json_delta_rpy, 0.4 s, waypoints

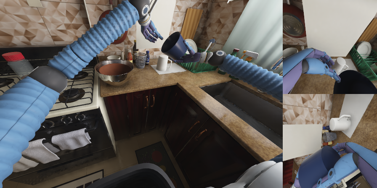R 669 -454 1137, 33 85 40, 70 6 -71, 116, tips 15 -23 140, 23 108 142, 5 109 142, -11 104 138. L 745 -353 1184, -1 -79 -61, -97 -15 20, 40, tips 14 -14 144, 23 -69 142, 6 -69 142, -10 -70 138. Camera 137 -28 1288, 72 -28 -64, -32 -95 5

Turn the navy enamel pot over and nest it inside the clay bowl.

{"right": {"position": {"x": 0.1, "y": 0.0, "z": 0.3}, "grip": 0.87, "thumb": {"thumb_x": 1.8, "thumb_y": 34.1, "thumb_z": 7.0}, "index": {"index_x": -1.7, "index_y": -22.1, "index_z": 2.9}, "middle": {"middle_x": 0.4, "middle_y": -15.5, "middle_z": 0.1}, "ring": {"ring_x": 1.0, "ring_y": -5.9, "ring_z": 0.6}}, "left": {"position": {"x": -2.5, "y": -26.8, "z": -16.7}, "rotation": {"roll": 0.4, "pitch": -0.2, "yaw": 0.0}, "grip": 0.21, "thumb": {"thumb_x": 1.0, "thumb_y": -16.2, "thumb_z": 1.0}, "index": {"index_x": -1.0, "index_y": 8.3, "index_z": -2.0}, "middle": {"middle_x": 0.0, "middle_y": 4.5, "middle_z": -1.0}, "ring": {"ring_x": 0.0, "ring_y": 6.3, "ring_z": 0.0}}}
